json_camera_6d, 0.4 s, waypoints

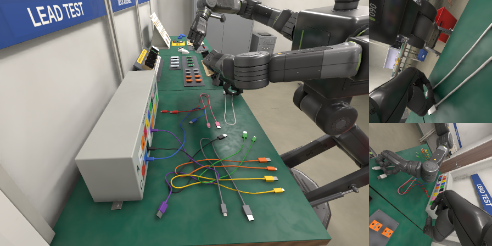R 47 -356 930, -39 77 50, 4 56 -83, 10, tips 18 29 106, 17 65 108, 6 44 74, -10 40 66, -21 39 60. L 239 -140 960, 8 54 84, -99 -7 14, 0, tips 17 -41 107, 19 -53 108, 6 -45 63, -10 -42 56, -22 -41 51. Base. Camera 431, -2 -83 -56
{"right": {"position": [0.047, -0.356, 0.930], "rotation": [0.921, 0.301, 0.247, 0.039, 0.560, -0.828], "gripper": 0.010, "thumb": [0.018, 0.029, 0.106], "index": [0.017, 0.065, 0.108], "middle": [0.006, 0.044, 0.074], "ring": [-0.010, 0.040, 0.066], "little": [-0.021, 0.039, 0.060]}, "left": {"position": [0.239, -0.140, 0.960], "rotation": [-0.136, 0.842, -0.523, -0.987, -0.071, 0.143], "gripper": 0.000, "thumb": [0.017, -0.041, 0.107], "index": [0.019, -0.053, 0.108], "middle": [0.006, -0.045, 0.063], "ring": [-0.010, -0.042, 0.056], "little": [-0.022, -0.041, 0.051]}, "base": [0.000, 0.000, 0.000]}

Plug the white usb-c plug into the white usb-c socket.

{"right": {"position": [0.047, -0.355, 0.929], "rotation": [0.918, 0.306, 0.253, 0.039, 0.565, -0.824], "gripper": 0.010, "thumb": [0.017, 0.030, 0.107], "index": [0.018, 0.064, 0.108], "middle": [0.006, 0.044, 0.074], "ring": [-0.010, 0.040, 0.066], "little": [-0.021, 0.039, 0.060]}, "left": {"position": [0.240, -0.162, 0.944], "rotation": [-0.135, 0.843, -0.521, -0.987, -0.070, 0.143], "gripper": 0.000, "thumb": [0.018, -0.045, 0.104], "index": [0.020, -0.049, 0.106], "middle": [0.006, -0.045, 0.063], "ring": [-0.010, -0.042, 0.056], "little": [-0.021, -0.041, 0.052]}, "base": [0.000, 0.000, 0.000]}
